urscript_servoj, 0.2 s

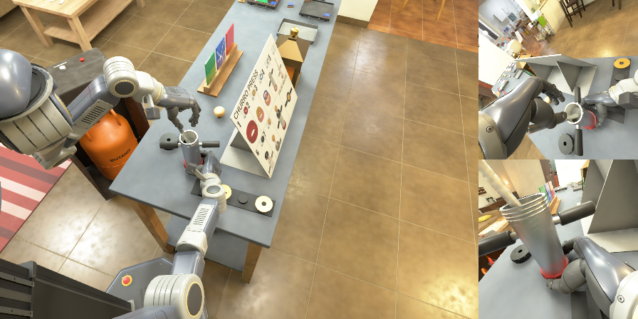R joints -39 40 -38 27 106 -25 -30, 351 341 19, -49 61 -63, 76 65 4, 59, tips 16 12 124, 24 87 128, 6 86 125, -10 43 56, -22 42 51. L joints -65 -35 94 132 39 -87 9, 350 351 227, 4 -2 -100, -98 -19 -3, 20, tips 15 -29 125, 25 -63 126, 7 -64 126, -10 -40 66, -21 -39 60. Torso joints 712. Base. Camera 309 -202 874, 19 50 -84, 95 -31 3
servoj([-0.6864, 0.7031, -0.6624, 0.4696, 1.8440, -0.4297, -0.5233]) # right
rq_move(98) # right
set_thumb([0.016, 0.012, 0.124]) # right
set_index([0.024, 0.087, 0.128]) # right
set_middle([0.006, 0.086, 0.125]) # right
set_ring([-0.010, 0.043, 0.056]) # right
set_little([-0.022, 0.042, 0.051]) # right
servoj([-1.1278, -0.6034, 1.6486, 2.3016, 0.6825, -1.5145, 0.1506]) # left
rq_move(202) # left
set_thumb([0.015, -0.029, 0.125]) # left
set_index([0.025, -0.063, 0.126]) # left
set_middle([0.007, -0.064, 0.126]) # left
set_ring([-0.010, -0.040, 0.066]) # left
set_little([-0.021, -0.039, 0.060]) # left
set_torso([0.712])
set_base([0.000, 0.000, 0.0000])

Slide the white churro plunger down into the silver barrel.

servoj([-0.6856, 0.7011, -0.6617, 0.4712, 1.8446, -0.4288, -0.5249]) # right
rq_move(137) # right
set_thumb([0.017, 0.048, 0.115]) # right
set_index([0.023, 0.078, 0.128]) # right
set_middle([0.006, 0.058, 0.118]) # right
set_ring([-0.011, 0.042, 0.056]) # right
set_little([-0.021, 0.041, 0.052]) # right
servoj([-1.3383, -0.7539, 1.9189, 2.3405, 0.8445, -1.6504, 0.2925]) # left
rq_move(142) # left
set_thumb([0.015, -0.018, 0.124]) # left
set_index([0.023, -0.076, 0.125]) # left
set_middle([0.006, -0.076, 0.125]) # left
set_ring([-0.010, -0.040, 0.067]) # left
set_base([0.000, 0.000, 0.0005])
